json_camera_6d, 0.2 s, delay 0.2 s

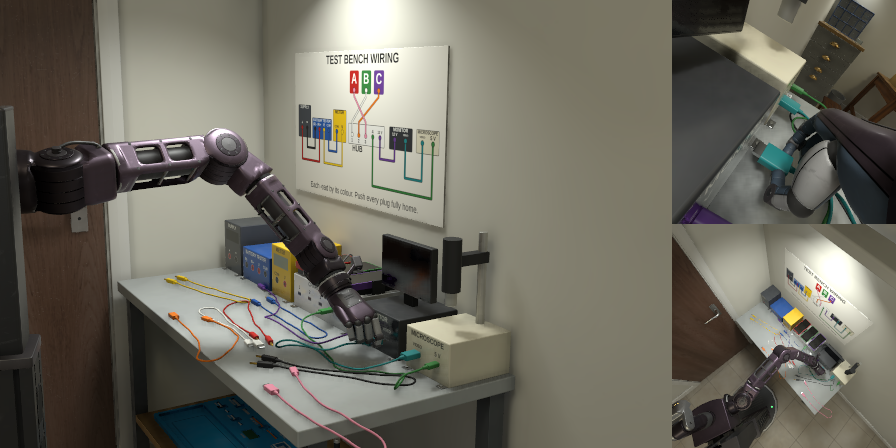R 64 230 1444, 23 94 26, 51 11 -85, 9, tips 15 24 91, 15 52 92, 5 38 52, -9 36 47, -18 35 43. Base. Camera 523, 0 -98 -19
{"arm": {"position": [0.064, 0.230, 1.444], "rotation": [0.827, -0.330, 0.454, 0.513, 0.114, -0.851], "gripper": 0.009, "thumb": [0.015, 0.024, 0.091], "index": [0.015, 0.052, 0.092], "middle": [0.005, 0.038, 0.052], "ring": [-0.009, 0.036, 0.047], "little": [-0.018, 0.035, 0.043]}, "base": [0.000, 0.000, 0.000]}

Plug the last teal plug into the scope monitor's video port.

{"arm": {"position": [0.072, 0.228, 1.449], "rotation": [0.826, -0.333, 0.454, 0.512, 0.105, -0.853], "gripper": 0.000, "thumb": [0.016, 0.035, 0.086], "index": [0.017, 0.040, 0.086], "middle": [0.005, 0.038, 0.052], "ring": [-0.009, 0.035, 0.046], "little": [-0.018, 0.034, 0.043]}, "base": [0.000, 0.000, 0.000]}
